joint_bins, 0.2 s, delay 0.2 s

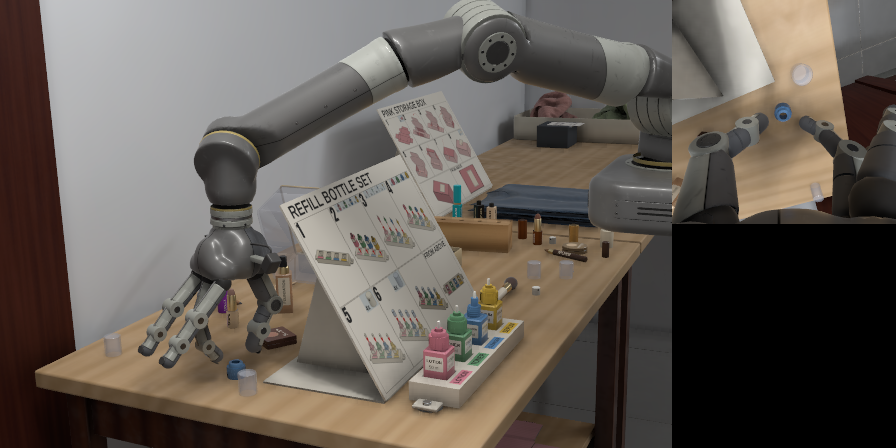R joints -54 67 -20 52 2 72 -50, 579 538 51, 2 4 -100, 41 91 5, 42, tips 0 -33 176, 30 125 157, 0 31 178, -30 125 157. Torso joints 749. Base. Camera -167 1629 543, 45 -86 -24, -89 -46 -3

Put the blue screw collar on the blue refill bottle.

128 131 129 127 129 125 129 55 128 129 128 128 128 128 128 127 129 128 129 127 128 128 128 128
